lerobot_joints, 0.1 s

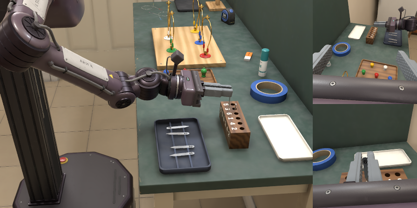R joints -7 83 -43 116 46 -21 -114, 533 -381 124, 99 -3 -14, -3 -100 0, 8. L joints 32 50 -10 118 -64 18 -120, 480 83 314, 25 -92 -29, -97 -24 -9, 110. Torso joints 711. Camera 308 -1204 615, 4 84 -53, 100 -6 -2
{"right_j1.pos": -6.8, "right_j2.pos": 83.4, "right_j3.pos": -42.7, "right_j4.pos": 115.7, "right_j5.pos": 45.5, "right_j6.pos": -20.7, "right_j7.pos": -114.5, "right_grip.pos": 7, "left_j1.pos": 31.7, "left_j2.pos": 50.4, "left_j3.pos": -10.2, "left_j4.pos": 118.4, "left_j5.pos": -63.9, "left_j6.pos": 18.0, "left_j7.pos": -119.5, "left_grip.pos": 100, "t1.pos": 710.6}

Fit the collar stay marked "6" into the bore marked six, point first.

{"right_j1.pos": -5.9, "right_j2.pos": 82.6, "right_j3.pos": -42.2, "right_j4.pos": 114.9, "right_j5.pos": 43.9, "right_j6.pos": -20.7, "right_j7.pos": -114.2, "right_grip.pos": 6, "left_j1.pos": 31.8, "left_j2.pos": 50.4, "left_j3.pos": -10.3, "left_j4.pos": 118.3, "left_j5.pos": -63.9, "left_j6.pos": 17.9, "left_j7.pos": -119.6, "left_grip.pos": 100, "t1.pos": 710.6}
